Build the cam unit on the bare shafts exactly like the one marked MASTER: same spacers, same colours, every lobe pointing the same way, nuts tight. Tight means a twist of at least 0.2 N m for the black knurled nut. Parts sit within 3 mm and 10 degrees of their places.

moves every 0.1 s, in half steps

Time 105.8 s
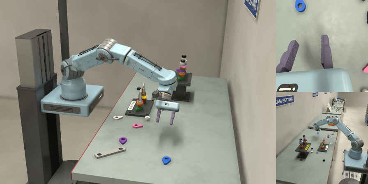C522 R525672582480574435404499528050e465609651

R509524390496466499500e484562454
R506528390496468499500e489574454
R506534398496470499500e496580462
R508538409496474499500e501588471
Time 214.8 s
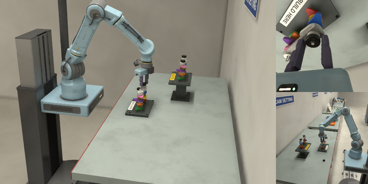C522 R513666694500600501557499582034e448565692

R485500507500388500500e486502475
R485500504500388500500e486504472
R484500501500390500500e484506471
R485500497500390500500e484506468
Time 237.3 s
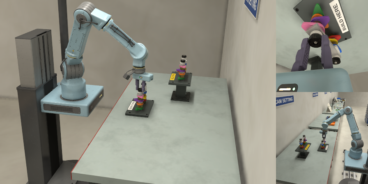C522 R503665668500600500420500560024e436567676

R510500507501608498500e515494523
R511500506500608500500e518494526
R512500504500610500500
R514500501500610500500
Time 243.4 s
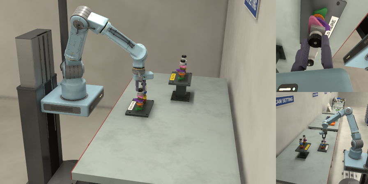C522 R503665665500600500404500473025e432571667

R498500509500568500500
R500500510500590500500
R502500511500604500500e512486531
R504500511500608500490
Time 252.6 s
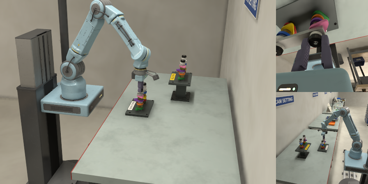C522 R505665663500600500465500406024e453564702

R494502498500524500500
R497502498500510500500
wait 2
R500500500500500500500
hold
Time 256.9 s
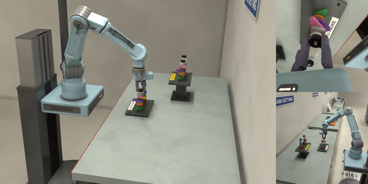C522 R503665665501600500404501470025e432571666

hold
hold
R496500502499502502490
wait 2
R495500504502528501500
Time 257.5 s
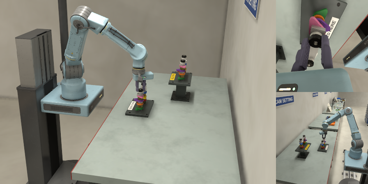C522 R503665665501600499404501471024e432571667

R497502508502558501500
R497502510502582501500
R499502512500600500500
R503502512500608500500
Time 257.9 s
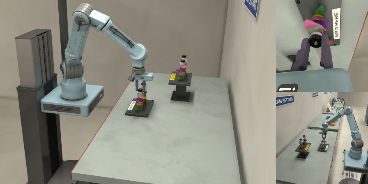C522 R502665666501600500404501527024e435568673

R506502512500608500500e516490529
R508502509500608500500
R511502508501606498500
R514502505501608498500
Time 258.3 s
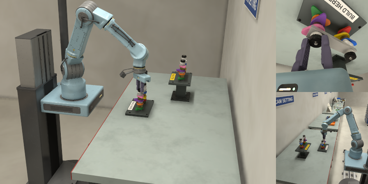C522 R504665669500600500453500588024e438566679

R515502503500610500500
R516502499500614500500
R515502496501614498500
R515502493500610497500
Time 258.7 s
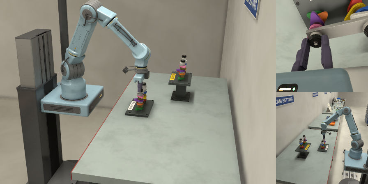C522 R506665669500600500534500594024e443565686

R513502489498614499500e518502516
R512502487500612500500
R509502484500616500500
R506502482498618499500
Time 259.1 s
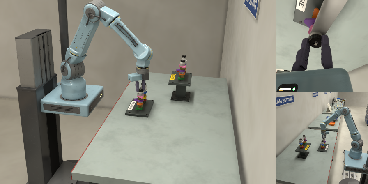C522 R508666668500600500593500536024e447565690

R503502480498618499500
R500502480498614499500
R497502483498594499500
R496502485498572499500
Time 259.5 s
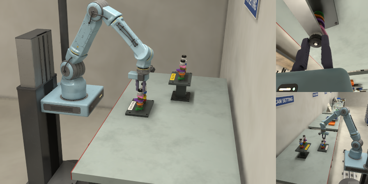C522 R508666665500600500590500457024e450565694

R495502486498562499500
R494500488498562499500
R492500487498562499500
R493502490500560500500e502498504
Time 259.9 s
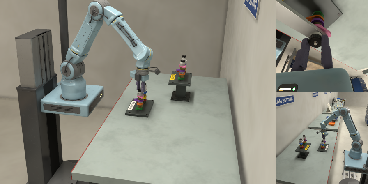C522 R508666664500600500563500422025e451565697

R502500504500480500500e498500496
hold
R502500504500482500500
R500500500500500500490
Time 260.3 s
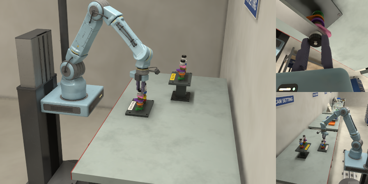C522 R508666664500600500570500428024e450565696

R500500500500500500490
R500500500500504500490
R500502497500514500500
R500504497500518500500
R500504497
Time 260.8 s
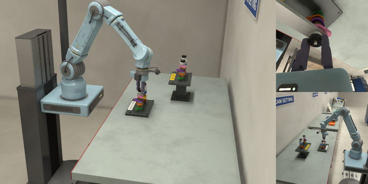C522 R508666664500600500565500424025e451565696

hold
hold
R500500500500500500500
hold
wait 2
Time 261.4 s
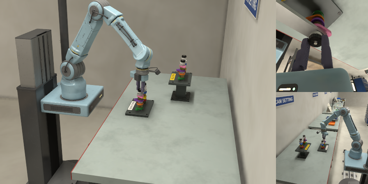C522 R507666664500600500565500424024e451565696

R500500500500500500511
hold
hold
R500500500
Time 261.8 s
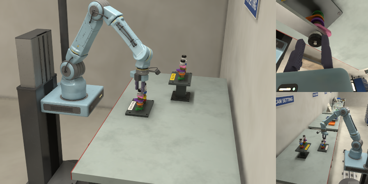C522 R508666664500600500565500424036e451565696

R501496498500502500500
R502484497499504502500
R504464495499504502500
R504438495500502500500
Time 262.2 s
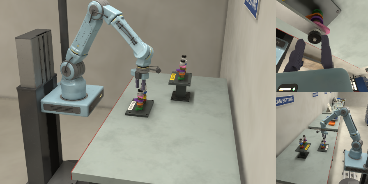C522 R508662663499600500563500423036e450564697

R501426498500500500536
R495432504
R486450509
R471462516
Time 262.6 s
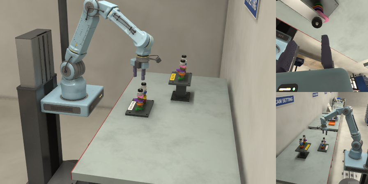C522 R507648664499600500563500423061e443560701

R462466522
R463456520
R471450516
R478456513
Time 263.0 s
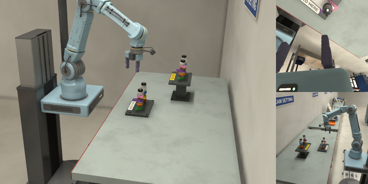C522 R499638668500600500563500423072e434556707

R486466509
hold
R500496500
R500500500
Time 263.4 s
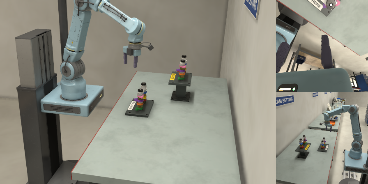C522 R498634669499600500563500423072e431555708

hold
R500500500
hold
hold
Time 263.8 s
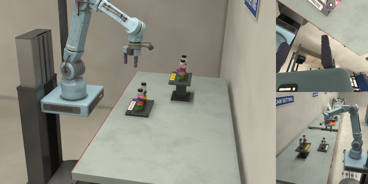C522 R497634669499600500563500423072e431555708

hold
hold
hold
hold
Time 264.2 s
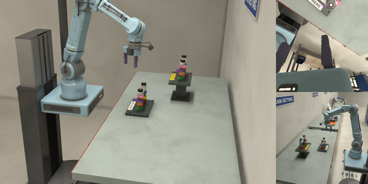C522 R497634669499600500563500423072e431555708

hold
hold
hold
hold
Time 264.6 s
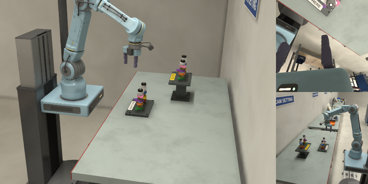C522 R497634669499600500563500423072e431555708

done
